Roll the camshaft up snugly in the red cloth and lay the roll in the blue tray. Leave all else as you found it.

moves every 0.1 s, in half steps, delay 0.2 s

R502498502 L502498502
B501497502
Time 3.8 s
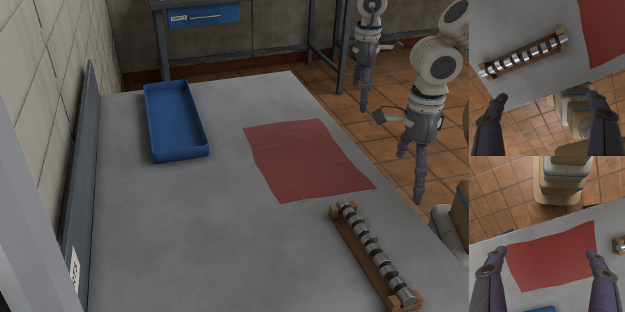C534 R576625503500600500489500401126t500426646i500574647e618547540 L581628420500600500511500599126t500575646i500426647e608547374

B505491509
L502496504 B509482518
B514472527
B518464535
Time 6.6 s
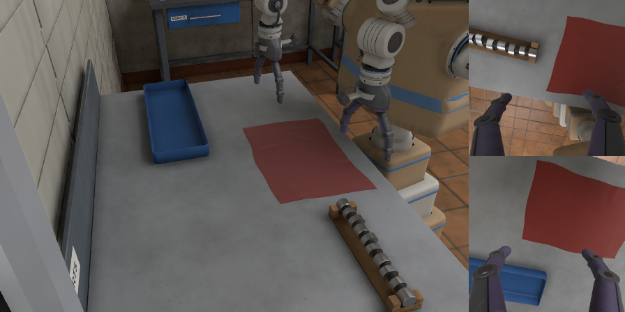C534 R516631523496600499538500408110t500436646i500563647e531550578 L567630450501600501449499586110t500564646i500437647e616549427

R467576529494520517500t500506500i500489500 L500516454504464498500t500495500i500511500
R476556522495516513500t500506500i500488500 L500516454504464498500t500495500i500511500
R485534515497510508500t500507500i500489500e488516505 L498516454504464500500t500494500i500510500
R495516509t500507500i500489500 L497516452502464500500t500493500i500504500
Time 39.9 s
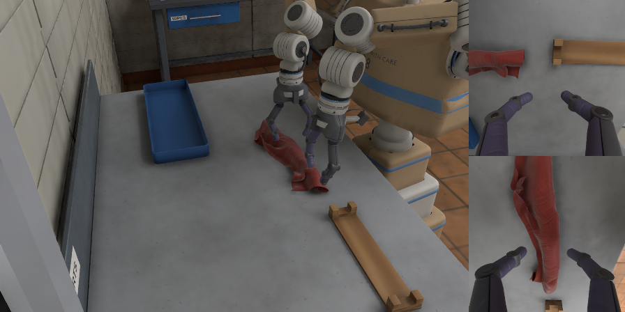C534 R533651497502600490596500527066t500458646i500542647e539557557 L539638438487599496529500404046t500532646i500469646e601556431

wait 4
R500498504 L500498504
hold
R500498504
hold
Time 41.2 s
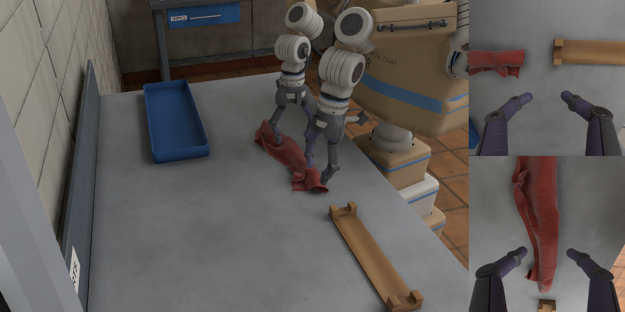C534 R533653497503599490595500531060t500461646i500538647e538559557 L539638439487599496529500404046t500532646i500469646e601556431

R500548504t500505500i500495500
R500538502t500505500i500495500
R502526502t500505500i500494500e489528493 L502496504
R502514504t500506500i500494500e490522497
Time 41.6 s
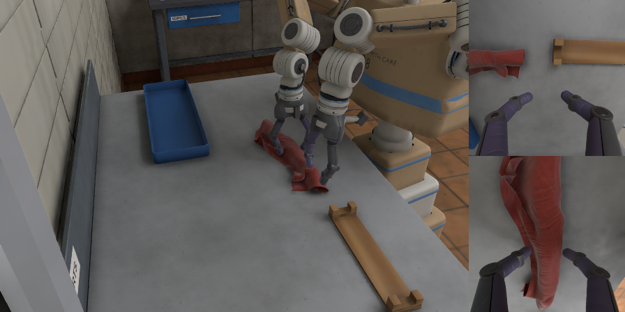C534 R533663497504599490595499531049t500467646i500533647e534567555 L539638439487599496529500404046t500532646i500469646e601556431

Rt500506500i500494500e494512499
Rt500506500i500494500
Rt500506500i500494500
Rt500506500i500494500
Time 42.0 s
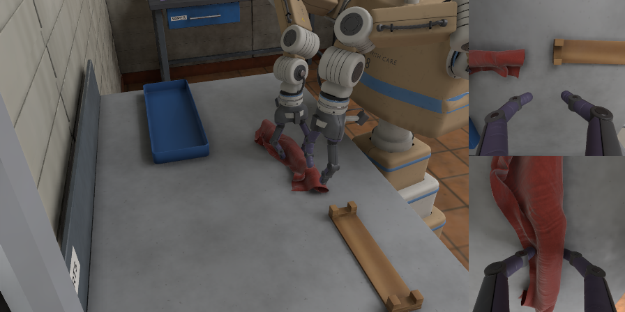C534 R533665497504599490595500531035t500474646i500526647e533569555 L539638439487599496529500404046t500532646i500469646e601556431

Rt500506500i500494500
Rt500506500i500494500
Rt500506499i500493499
Rt500502499i500492499
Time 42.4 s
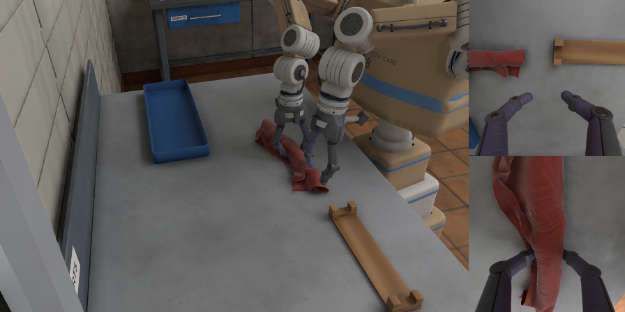C534 R533665497504599490595500531026t500479647i500522648e533569555 L539638439487599496529500404046t500532646i500469646e601556431

hold
Rt500514495i500480492
Rt500527488i500464481
Rt500536481i500454469
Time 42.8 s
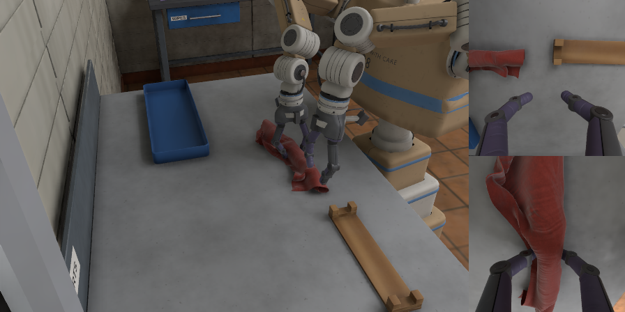C534 R533665497504599490595499531024t500479647i500520648e533569555 L539638439487599496529500404046t500532646i500469646e601556431

Rt500532483i500457473
Rt500524488i500465481
Rt500518493i500473488
Rt500515494i500477490
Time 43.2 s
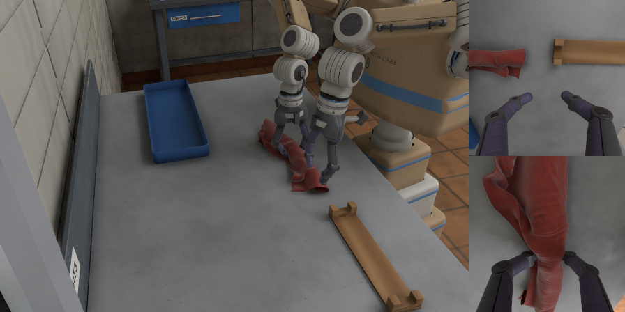C534 R533666497503599490595500530018t500483645i500518646e533569555 L539638439487599496529500404046t500532646i500469646e601556431

hold
hold
R502494502
R502488502
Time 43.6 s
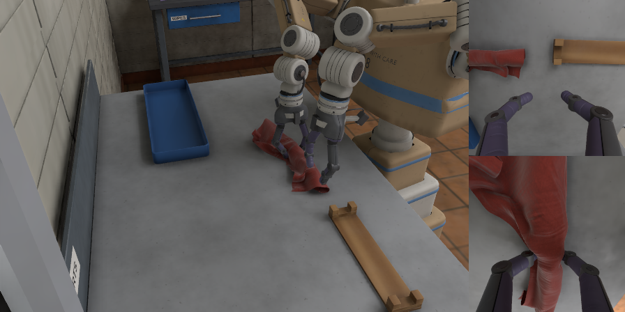C534 R533665497503599490595500531019t500483646i500518647e533569555 L539638439487599496529500404046t500532646i500469646e601556431

R500472502t500517493i500475489
R498454502t500521491i500470485
R498436502t500524489i500466482
R494420505t500527486i500462478
